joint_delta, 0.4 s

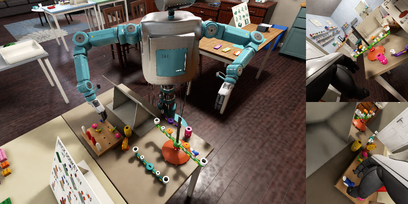R joints 63 90 -100 96 114 -28 -55, 328 -483 833, -14 -11 -98, 76 63 -18, 40, tips 15 19 124, 21 74 125, 4 74 126. L joints 17 78 -42 129 36 -26 31, 400 251 926, 21 -14 -97, -79 56 -26, 59, tips 15 -10 124, 21 -83 125, 4 -84 125. Torso joints 351. Base. Camera 1112 -171 1628, -74 3 -67, 7 100 -3

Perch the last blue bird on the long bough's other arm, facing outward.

R497495498495504505496498t500502500i500498500m500497500 L500500500500500499500499t500501500i500499500m500500500 B500500500
